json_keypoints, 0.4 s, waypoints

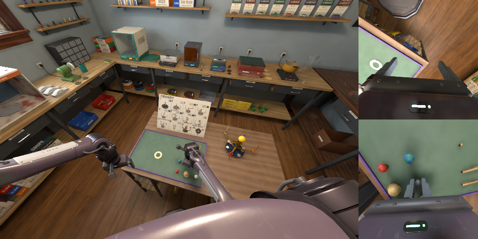R 426 -168 37, 0 0 -100, 72 -69 0, 17. L 458 235 139, 0 0 -100, 0 100 0, 110. Base. Camera 132 -19 854, 64 -17 -75, -26 -97 0
{"right": {"points": [426.0, -168.6, 157.1, 412.3, -155.3, 37.2, 439.2, -180.9, 37.0]}, "left": {"points": [458.4, 234.7, 259.1, 458.4, 299.6, 139.0, 458.3, 169.6, 139.2]}, "base": [0.0, 0.0, 0.000]}

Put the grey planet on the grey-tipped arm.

{"right": {"points": [424.3, -184.2, 199.6, 417.0, -176.5, 79.7, 430.9, -191.2, 79.6]}, "left": {"points": [458.2, 234.5, 259.3, 458.1, 299.5, 139.3, 458.1, 169.5, 139.2]}, "base": [0.1, -0.1, 0.001]}
